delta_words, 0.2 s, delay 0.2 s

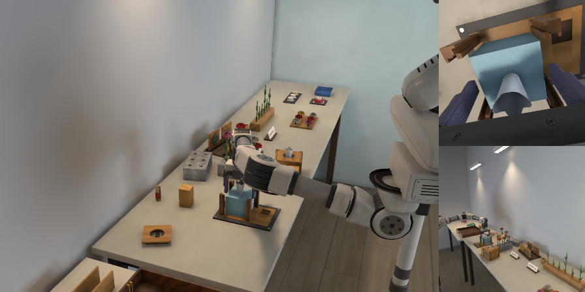R 91 850 1498, 0 100 -1, 93 -1 -37, 98. Base. Camera 1742, 1 40 92, 100 -2 0

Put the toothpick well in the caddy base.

R right 1 up 110
